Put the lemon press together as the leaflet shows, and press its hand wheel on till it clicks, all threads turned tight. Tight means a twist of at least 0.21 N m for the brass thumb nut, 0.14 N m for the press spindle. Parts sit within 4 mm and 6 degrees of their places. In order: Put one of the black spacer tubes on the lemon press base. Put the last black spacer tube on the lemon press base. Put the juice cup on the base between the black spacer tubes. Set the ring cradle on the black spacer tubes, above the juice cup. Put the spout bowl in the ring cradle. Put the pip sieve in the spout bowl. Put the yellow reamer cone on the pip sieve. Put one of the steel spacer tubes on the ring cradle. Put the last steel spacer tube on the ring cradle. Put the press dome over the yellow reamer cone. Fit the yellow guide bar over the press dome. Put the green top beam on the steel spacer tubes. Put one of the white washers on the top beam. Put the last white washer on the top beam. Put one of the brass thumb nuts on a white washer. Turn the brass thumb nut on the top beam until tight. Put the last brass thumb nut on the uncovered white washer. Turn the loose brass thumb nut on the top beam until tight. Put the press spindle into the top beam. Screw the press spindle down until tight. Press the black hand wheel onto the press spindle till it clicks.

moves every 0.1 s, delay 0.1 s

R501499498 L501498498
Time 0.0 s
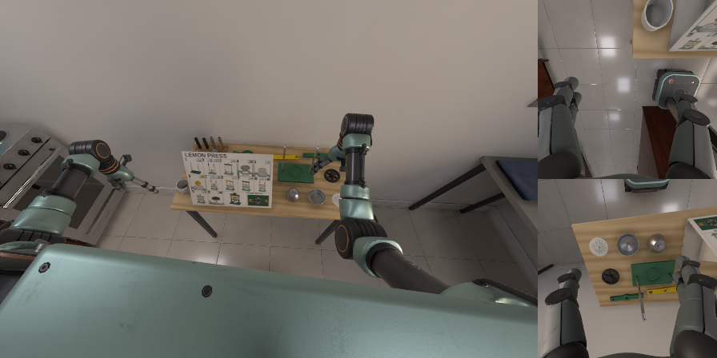C558 R565649353500600500401500512126t500425646i512574647m488574647e558615277 L364665341500600500599500488126t500575645i512426647m488426647e380596263

R509501489502501499500
R521504475506502498500
R529504463509502496500
R530501457510502495500
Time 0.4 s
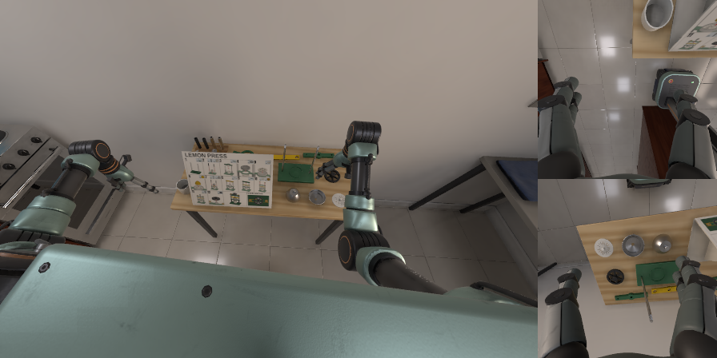C558 R571650346503600506401502514126t500425646i512574647m488574647e561619270 L365665340500600500599500488126t500575645i512426647m488426647e380595262

R527496455510501494500 L501498498
R522492453509499493500
R516490458508498494500
R509489467506497495500
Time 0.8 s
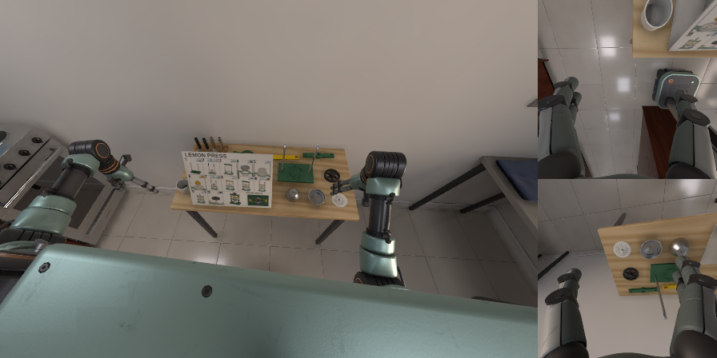C558 R581648327512597521401509514126t500425646i512574647m488574647e567628248 L364665341500600500599500488126t500575645i512426647m488426647e380596264

R505491478504498497500
hold
hold
R501500500
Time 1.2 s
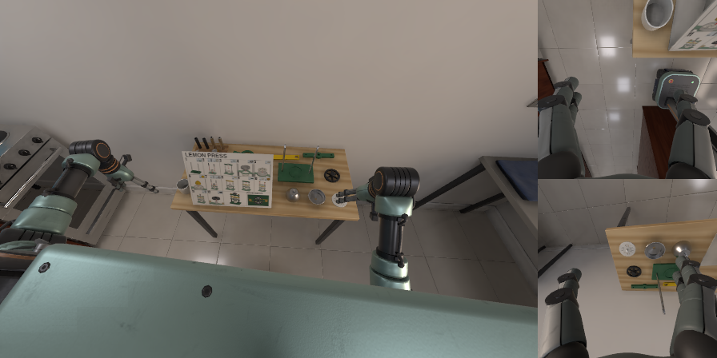C558 R583645320515595526401512513126t500425646i512574647m488574647e572630236 L364665341500600500599500488126t500575645i512426647m488426647e380596264

hold
hold
R502499497
hold
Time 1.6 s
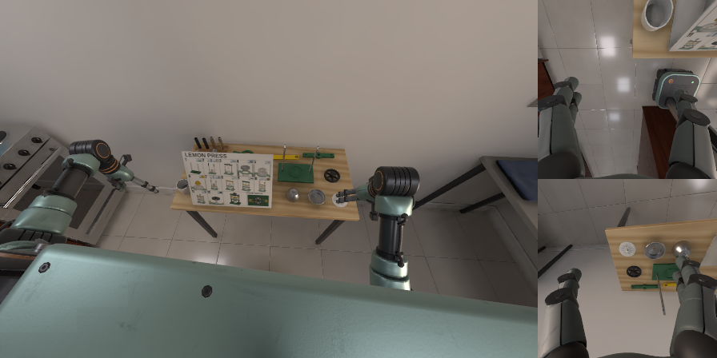C558 R583645320515595526401512513126t500425646i512574647m488574647e572630236 L364665341500600500599500488126t500575645i512426647m488426647e380596264

hold
hold
hold
B504504498
R501499498 B512511496
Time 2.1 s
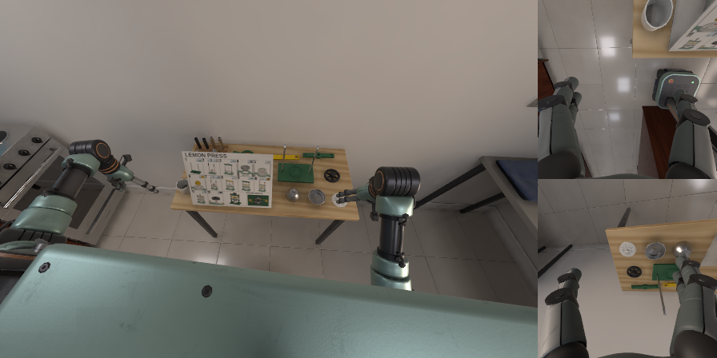C558 R583645320515596526401512513126t500425646i512574647m488574647e572630236 L364665341500600500599500488126t500575645i512426647m488426647e380596264

B520519493
B526526490
B532532488
B538537486
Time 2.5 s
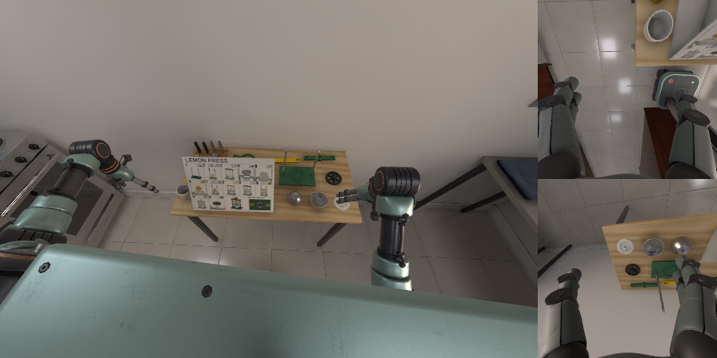C558 R583645321514595526401511513126t500425646i512574647m488574647e571630238 L364664342500600500599500488126t500575645i512426647m488426647e379596265

B543541485
B545543484
B547545483
B549546482
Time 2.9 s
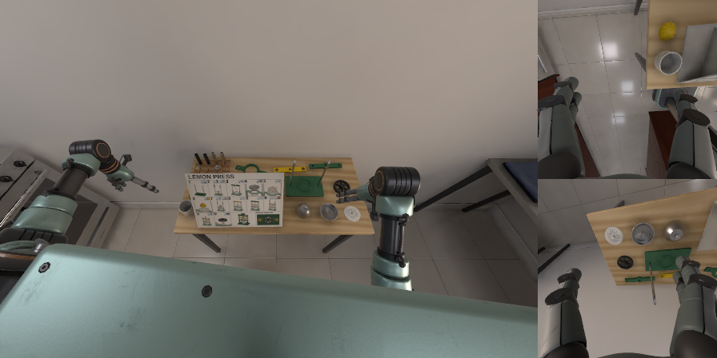C558 R583645320515596526402512513126t500425646i512574647m488574647e573630236 L364665341500600500599500488126t500575645i512426647m488426647e381596264

B546544483
B544542483
B542541484
B539538486
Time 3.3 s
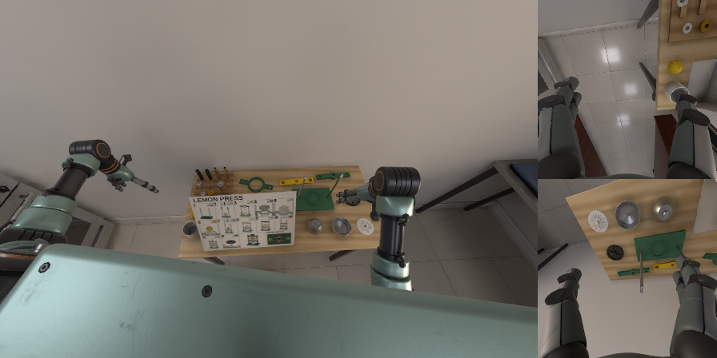C558 R584645320515596526402512513126t500425646i512574647m488574647e573629235 L365665341500600500599500488126t500575645i512426647m488426647e381596263

B533532488
B526525490
B520519493
B512511496
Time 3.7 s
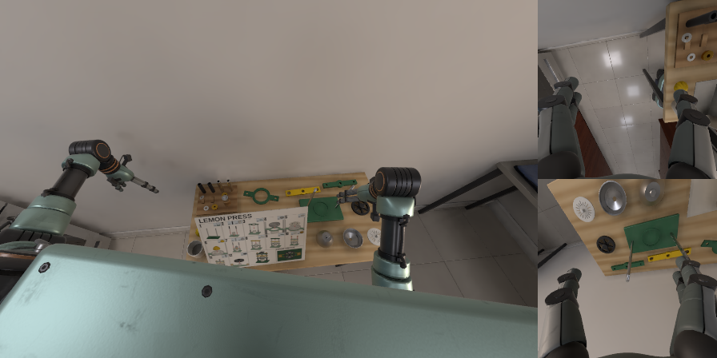C558 R584645319515596526402512513126t500425646i512574647m488574647e574629234 L365666340500600499599499488126t500575645i512426647m488426647e381595262

B505505498
hold
hold
hold
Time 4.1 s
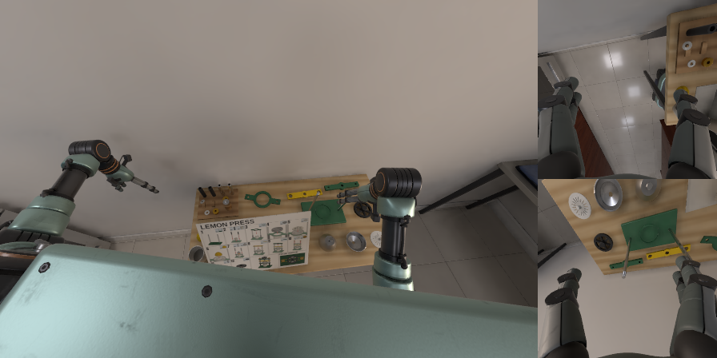C558 R584645319515596526402512513126t500425646i512574647m488574647e573629235 L365665340500600500599500488126t500575645i512426647m488426647e380595262

hold
hold
hold
hold
